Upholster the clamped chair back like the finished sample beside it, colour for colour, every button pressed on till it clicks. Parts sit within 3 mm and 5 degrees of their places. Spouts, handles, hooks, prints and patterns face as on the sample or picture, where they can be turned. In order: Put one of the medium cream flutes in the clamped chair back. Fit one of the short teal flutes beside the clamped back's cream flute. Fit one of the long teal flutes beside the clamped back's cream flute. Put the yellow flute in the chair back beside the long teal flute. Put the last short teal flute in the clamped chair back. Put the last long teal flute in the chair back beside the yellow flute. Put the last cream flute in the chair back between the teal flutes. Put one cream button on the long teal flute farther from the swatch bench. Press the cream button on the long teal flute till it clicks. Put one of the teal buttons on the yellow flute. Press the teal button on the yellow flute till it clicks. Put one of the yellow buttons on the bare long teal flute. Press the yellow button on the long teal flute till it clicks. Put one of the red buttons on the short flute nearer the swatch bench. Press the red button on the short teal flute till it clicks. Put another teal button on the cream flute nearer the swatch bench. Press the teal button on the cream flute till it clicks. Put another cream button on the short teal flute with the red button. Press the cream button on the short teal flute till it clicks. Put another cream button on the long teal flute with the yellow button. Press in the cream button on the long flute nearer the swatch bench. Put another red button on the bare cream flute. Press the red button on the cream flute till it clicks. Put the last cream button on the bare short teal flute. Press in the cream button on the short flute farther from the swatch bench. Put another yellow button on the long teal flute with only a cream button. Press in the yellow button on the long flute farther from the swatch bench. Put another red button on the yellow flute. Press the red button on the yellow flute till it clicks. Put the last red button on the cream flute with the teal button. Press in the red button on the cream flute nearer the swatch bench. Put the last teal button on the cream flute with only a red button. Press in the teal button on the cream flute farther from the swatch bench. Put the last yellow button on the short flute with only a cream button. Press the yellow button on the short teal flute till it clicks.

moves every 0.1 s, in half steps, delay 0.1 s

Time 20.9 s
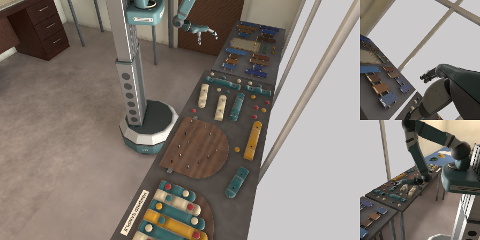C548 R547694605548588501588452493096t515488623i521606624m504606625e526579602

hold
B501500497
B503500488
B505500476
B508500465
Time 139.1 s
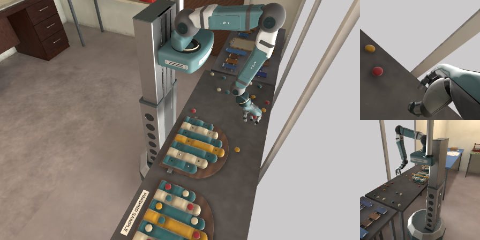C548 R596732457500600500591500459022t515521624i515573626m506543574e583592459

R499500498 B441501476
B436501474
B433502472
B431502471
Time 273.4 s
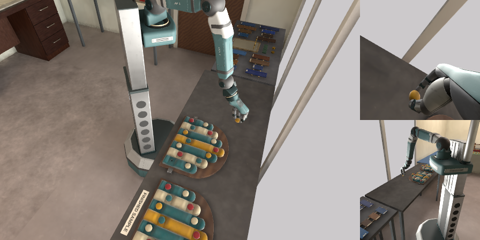C548 R579728455500600500574500433013t515526624i516564626m506544571e531593493

R390500420501526502500
R388500421498526501500
R389502423498526501500
R387502424500526500500
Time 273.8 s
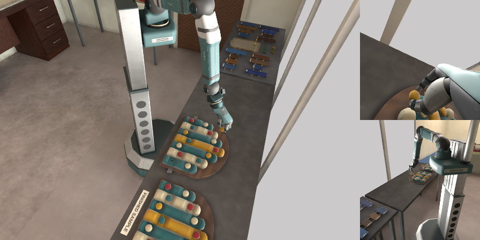C548 R556728439500600500559500419013t515526624i516564626m506544571e519592482

R386504425500528500500
R385504428500528500500
R386504429498526501500
R384506430498526501500
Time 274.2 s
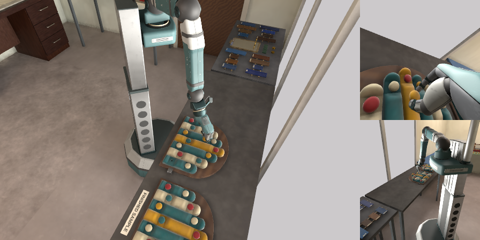C548 R532729423500600501541500409013t515526624i516564626m506544571e504593473

R382506431500526500500t499504500m500500499
R385506432501524502500
R393510437499522503500
R402514446498520501500
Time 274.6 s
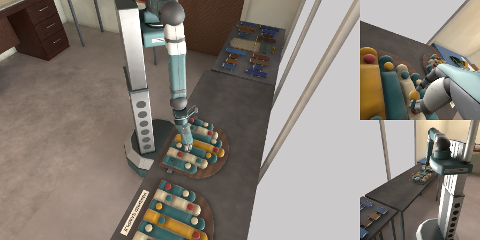C548 R508730408500600501523501403013t514526625i516564626m506544570e489596467

R432520463498514501500
R463524480
R484516493500502500500
hold
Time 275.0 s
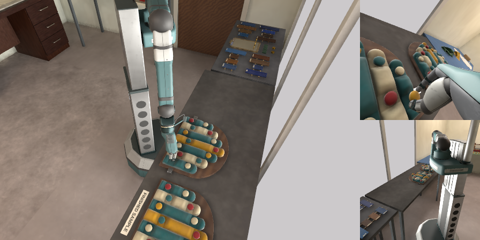C548 R493735400500600500513500401013t514526625i516564626m506544570e481602464

Rt501505499i500496499
R500500500498500501500
hold
R500500500500500500500
